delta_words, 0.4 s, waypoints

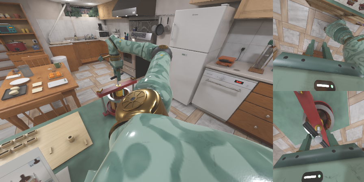R -130 303 603, 0 100 0, -49 0 87, 50. L -346 245 -327, 1 100 0, 71 0 70, 26. Base. Head -86 35. Camera 595, 0 57 82, 100 0 0

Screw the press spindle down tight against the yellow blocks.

R right 1 up 26 near 1 cw 1 L right 0 cw 1 B500500500
